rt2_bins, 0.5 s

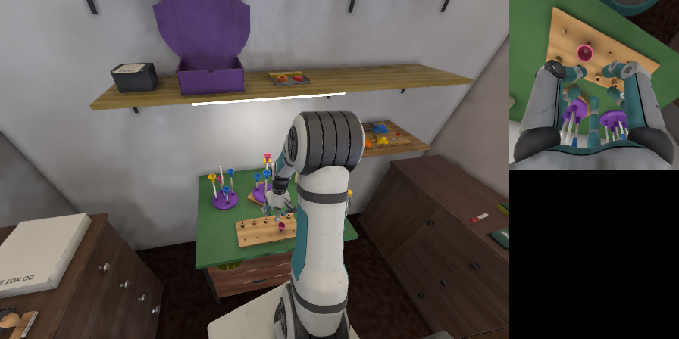R 467 -162 942, 0 0 -100, 68 74 1, 48, tips 0 -32 146, 31 -10 147, 18 26 147, -19 26 147, -30 -10 146. Base. Camera 18 151 1669, 69 -31 -65, -42 -91 0

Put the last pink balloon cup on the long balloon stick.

0 109 109 87 127 129 129 178 128 128 128 128 128 128 128 128 128 128 128 128 128 128 128 128 128 128
